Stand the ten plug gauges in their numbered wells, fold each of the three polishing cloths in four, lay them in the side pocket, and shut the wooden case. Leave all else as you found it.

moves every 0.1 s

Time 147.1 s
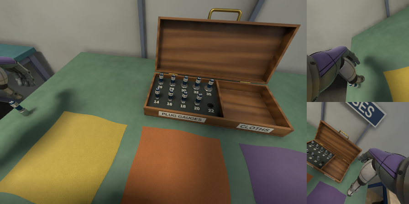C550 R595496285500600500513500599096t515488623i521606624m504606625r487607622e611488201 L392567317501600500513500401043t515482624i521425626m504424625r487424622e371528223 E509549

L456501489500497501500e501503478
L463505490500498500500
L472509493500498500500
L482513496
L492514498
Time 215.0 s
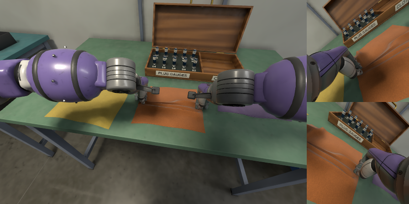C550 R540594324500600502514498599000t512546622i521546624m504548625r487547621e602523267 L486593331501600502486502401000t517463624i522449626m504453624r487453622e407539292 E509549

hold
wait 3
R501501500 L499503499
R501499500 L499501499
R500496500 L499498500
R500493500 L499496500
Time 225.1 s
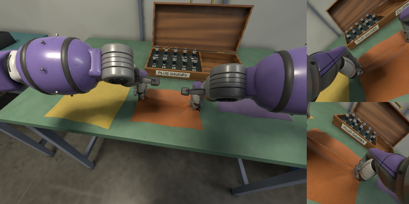C550 R535592325500600500512501599000t513536624i521549625m504551625r487547622e598521270 L485585331500600501486501401000t517463624i522449626m504454623r487453622e407536291 E509549

R500487500 L500491500
R500484500 L500488499
R500482499 L500485499
R500480499 L500484499e501488501
R500478498 L499483498
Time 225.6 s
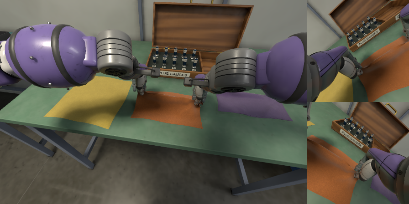C550 R535585324499600500512500599000t513536624i521549625m504551625r487547622e599516268 L486579331500600501486501401000t517463624i522449626m504454623r487453622e407532292 E509549

R500478497e501491496 L499483497
R500478496e502491495 L499483496
R500478496e502491495 L500482496
R500478496 L500483496
R500480495 L500483497
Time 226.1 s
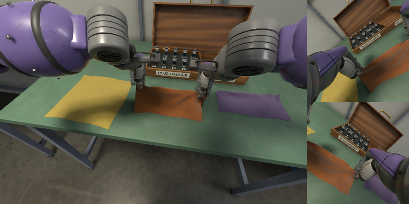C550 R535572323500600500512500599000t513536624i521549625m504551625r487547622e600511266 L485569329501600502486502401000t517463624i522449626m504454623r487453622e406528292 E509549

R500481494 L500485497
R500482495 L499486497
R500485496 L500488497
R500488497 L500490498
R500491497 L500493498
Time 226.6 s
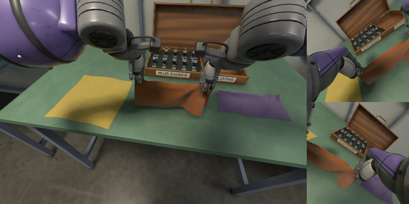C550 R535563320499600500512500599000t513536624i521549625m504551625r487547622e601506263 L485562327500600501486501401000t517463624i522449626m504454623r487453622e406525292 E509549

R500493498 L500495499
L500497499
R500499500
R500500500
hold
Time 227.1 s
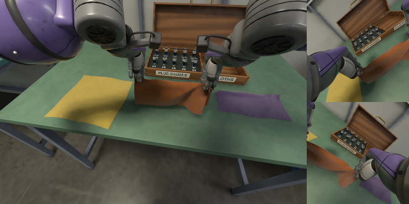C550 R535562320500600500512500599000t513536624i521549625m504551625r487547622e601505262 L485561327500600501486501401000t517463624i522449626m504454623r487453622e407524292 E509549

hold
hold
hold
hold
hold
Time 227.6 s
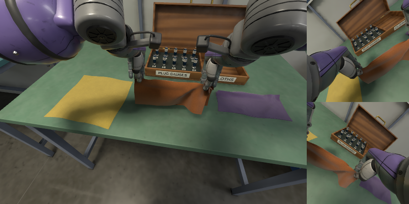C550 R535562319500600500512500599000t513536624i521549625m504551625r487547622e601505262 L485561327500600501486501401000t517463624i522449626m504454623r487453622e407524292 E509549

hold
hold
hold
hold
hold
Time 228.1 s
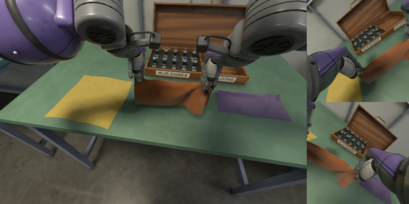C550 R535562320500600500512500599000t513536624i521549625m504551625r487547622e601505262 L485561327500600501486501401000t517463624i522449626m504454623r487453622e407524292 E509549

hold
hold
hold
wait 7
R500502500 L500502501
R500505501e501506502 L500504501
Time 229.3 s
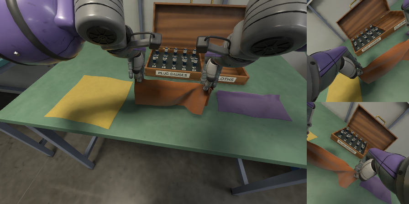C550 R535562320500600500512500599000t513536624i521549625m504551625r487547622e601505262 L485561327500600501486501401000t517463624i522449626m504454623r487453622e407524292 E509549

R501508502 L500508502
R502510503 L500511503
R502513505 L500514505
R502515508 L501515508
R502514511 L501514511
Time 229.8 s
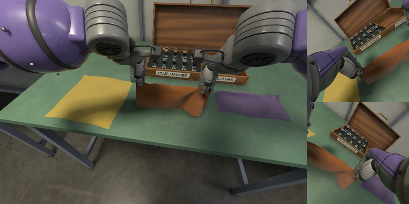C550 R536569323500600499512501599000t513536624i521549625m504551625r487547622e601508264 L485568330500600501486501401000t517463624i522449626m504454623r487453622e407527292 E509549

R502513513 L502513513
R502511514 L502512514
R502511513 L502512513
R503512513e498509505 L502512514
R503511514e497510506 L502512514e503502502
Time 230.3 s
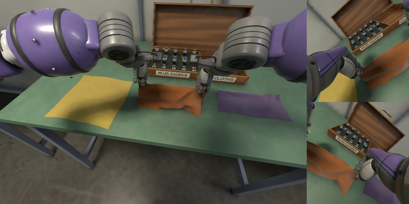C550 R537575330500600499512501599000t513536624i521549625m504551625r487547622e599511267 L486574337500600501486501401000t517463624i522449626m504454623r487453622e409531293 E509549

R503512514 L502512514
R502511514 L502511514
R502512513 L502512513
R502511514 L502512514
R502511514 L502511514
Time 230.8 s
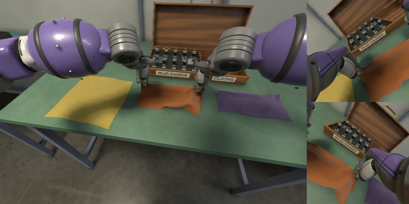C550 R538581337500600499512501599000t513536624i521549625m504551625r487547622e597515270 L487581345500600501486501401000t517463624i522449626m504454623r487453622e411533295 E509549

R502512514 L502511514
R502512513 L502512513
R502511513e496509506 L502512513
R502511513e496510506 L502512514e503505501
R502511514 L502512514e507503503
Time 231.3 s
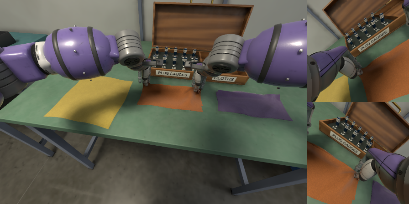C550 R539587345500600499512501599000t513536624i521549625m504551625r487547622e594519274 L488587352501600501486501401000t517463624i522449626m504454623r487453622e414537296 E509549

R502509513 L502510513
R503510511 L501510511
R502507509 L501507509
R501505506 L501506506
R500503503
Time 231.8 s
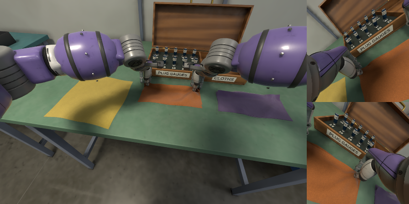C550 R540591349500600499512501599000t513536624i521549625m504551625r487547622e591521276 L489591357500600501486501401000t517463624i522449626m504454623r487453622e417538297 E509549

R500501501 L500501501
hold
hold
hold
R500500501t505532486 L500500501i497521490
R500499502t504520492i499492496m501498498r499508501 L500500502t500481492i498511495m500496500r499493501
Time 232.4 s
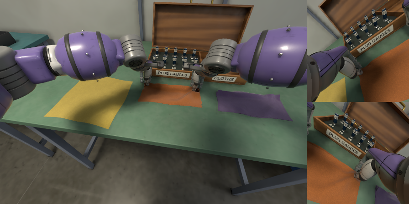C550 R540591350500600500512500599000t513536624i521549625m504551626r487547622e591522276 L489591357500600501486501401000t517462624i521449626m504454623r487453622e418538297 E509549

R500499502t502498499i500513502m500514501r499518501 L500499502t498504499i499491500m500482502r499479502
R501499502t502482501i500526501m500525500r500527500 L500499502t498521501i500479500m500472502r498470501
R501499503t501476501i500526499m500523500r500519500 L500499503t498525501i499475499m500478501r500480500
R500499503t500481500m500513499r501509499 L501499503t499519501i500481499m500486500r502492498
Rt500493499i500506499m500505499r501506499e499502501 L501499502t500507500i500492499m500493500r502496498
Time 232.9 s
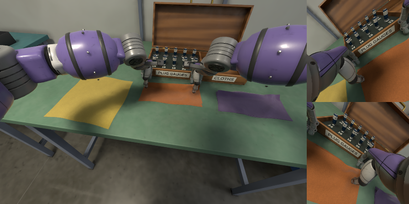C550 R540591351500600500512501599044t515517624i521576625m504576626r487573622e591521276 L489591358500600501486501401043t515483624i521424625m504426625r487425623e418538298 E509549

R500499501t500499500m500501500 L500499501t500501500
Lr500497500
Lt500499500
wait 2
R500496501 L500496500
R500492501 L500491500
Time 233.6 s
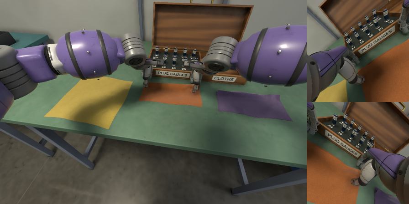C550 R540590351500600500512501599046t515516624i521577625m504577626r488578622e591522276 L489590359500600501486501401046t515484624i521422625m504422625r488422622e418538298 E509549

R500486500e502496498 L500485500
R500481499e502495498 L500481500
R500476497 L500476498
R499471495 L500471495
R499471488 L498472487
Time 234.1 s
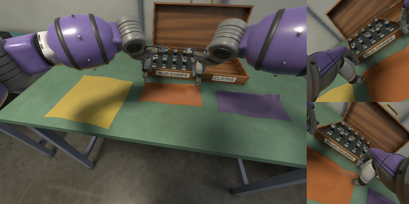C550 R540581351500600500512500599046t515516624i521577625m504577626r488578622e592517275 L489581358500600502486502401046t515484624i521422625m504422625r488422622e417533298 E509549

R499474481 L497474481
R498479475e511490488 L497479475e491487496
R497482471e512492487 L497481472e489487495
R497484470e511492487 L496483470
R497484471 L496484471
